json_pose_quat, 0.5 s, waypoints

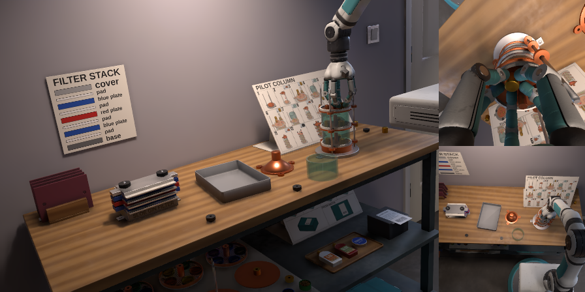R 517 17 192, -1 0 -100, 100 1 -1, 23, tips 0 -19 146, 18 -6 146, 12 16 146, -12 16 146, -19 -6 146. Base. Camera -537 1117 515, 84 -46 -28, -51 -85 -12
{"arm": {"position": [0.517, 0.017, 0.192], "rotation": [0.002, -0.702, -0.712, 0.002], "gripper": 0.023, "thumb": [0.000, -0.019, 0.146], "index": [0.018, -0.006, 0.146], "middle": [0.012, 0.016, 0.146], "ring": [-0.012, 0.016, 0.146], "little": [-0.019, -0.006, 0.146]}, "base": [0.000, 0.000, 0.000]}

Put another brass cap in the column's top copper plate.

{"arm": {"position": [0.526, 0.004, 0.275], "rotation": [0.002, -0.701, -0.713, -0.002], "gripper": 0.030, "thumb": [0.000, -0.023, 0.146], "index": [0.022, -0.007, 0.146], "middle": [0.013, 0.018, 0.146], "ring": [-0.013, 0.019, 0.147], "little": [-0.022, -0.007, 0.146]}}
